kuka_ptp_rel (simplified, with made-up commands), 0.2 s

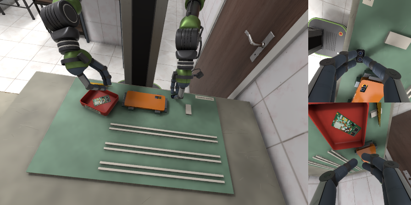R joints -2 -16 101 25 -43 -158, 441 -92 953, 8 63 -78, -96 26 11, 8, tips 0 -13 145, 12 12 147, -12 12 147. L joints -9 -21 99 -18 -42 -151, 377 198 874, -1 0 -100, 98 18 -1, 11, tips 0 15 146, 12 -13 147, -12 -14 147. Torso joints 827. Base. Camera 797 59 1388, -57 7 -82, -6 99 13

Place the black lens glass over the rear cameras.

R: GRIP(8.2)
L: PTP_REL {A1 0.01, A2 0.21, A3 -0.78, A4 -0.20, A5 0.54, A6 0.26}
L: GRIP(12.0)
